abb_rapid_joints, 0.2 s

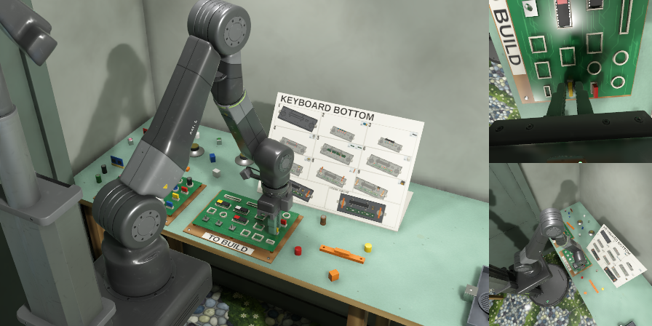R joints 17 47 109 0 24 -107, 406 -176 35, 0 0 -100, 100 -1 0, 15. Torso joints 496. Base. Camera -631 -663 1039, 72 40 -57, 47 -88 -2
MoveAbsJ [17.3,46.6,109.0,-0.1,24.3,-106.7], vmax, fine, tool0;
g_MoveTo 14.7;
Set_torso [495.5];
Set_base [0.0,0.0,0.0];

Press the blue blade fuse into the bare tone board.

MoveAbsJ [17.2,45.9,109.0,-0.1,25.0,-106.7], vmax, fine, tool0;
Set_base [0.1,0.0,0.0];
